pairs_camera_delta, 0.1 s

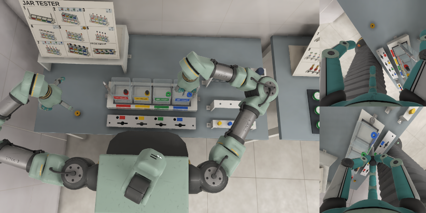R 113 -81 1016, 0 24 97, -3 97 -24, 12, tips 0 -14 146, 12 6 147, -13 7 146. L -432 -18 1015, -1 24 97, 3 -97 24, 124, tips 0 106 132, 45 -26 147, -45 -26 147. Base. Camera 1283, 0 -24 -97

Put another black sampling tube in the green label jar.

R: position x=-60 y=-9 z=+20 rotation rx=+0.0 ry=-0.4 rz=+0.1 grip=-12 thumb thumb_x=+0 thumb_y=+12 thumb_z=-6 index index_x=-17 index_y=-9 index_z=-10 middle middle_x=+17 middle_y=-10 middle_z=-10 | L: position x=+0 y=+0 z=+0 rotation rx=+0.0 ry=+0.1 rz=+0.0 grip=+1 thumb thumb_x=+0 thumb_y=+0 thumb_z=+0 index index_x=+0 index_y=+0 index_z=+0 middle middle_x=+0 middle_y=+0 middle_z=+0 | base forward=+0 left=+0 turn_left=+0.0
